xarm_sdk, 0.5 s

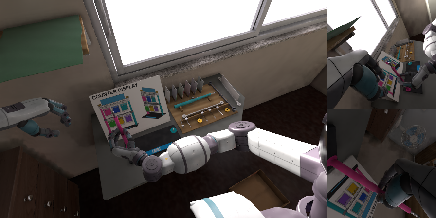R 600 428 180, 100 2 1, -2 100 -3, 10, tips 21 43 153, 29 73 154, 6 73 154. L 508 582 420, 15 -16 -98, -68 70 -21, 24, tips 22 -35 154, 30 -80 155, 6 -80 154. Base. Camera 132 280 865, 63 -9 -77, -20 -98 -5
right.set_servo_cartesian([599.5, 428.3, 180.4, -68.5, 88.0, -67.2])
right.set_gripper_position(71)
right.move_thumb(21.0, 43.0, 152.7)
right.move_index(29.5, 73.3, 153.9)
right.move_middle(5.7, 73.3, 154.1)
left.set_servo_cartesian([508.3, 582.1, 420.0, -167.6, -0.1, -136.1])
left.set_gripper_position(171)
left.move_thumb(21.6, -35.4, 153.8)
left.move_index(29.8, -79.7, 154.7)
left.move_middle(5.8, -79.9, 154.4)
base.move(0.0, 0.0, 0.0)

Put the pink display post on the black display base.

right.set_servo_cartesian([599.2, 429.4, 178.5, -72.3, 87.9, -71.0])
right.set_gripper_position(120)
right.move_thumb(21.1, 39.4, 152.3)
right.move_index(28.7, 78.1, 154.0)
right.move_middle(5.6, 78.9, 154.9)
left.set_servo_cartesian([508.5, 582.9, 419.7, -167.6, -0.1, -136.1])
left.set_gripper_position(173)
left.move_thumb(21.7, -35.5, 153.8)
left.move_index(29.8, -79.9, 154.8)
left.move_middle(5.8, -80.1, 154.5)
base.move(0.0, 0.2, 0.0)
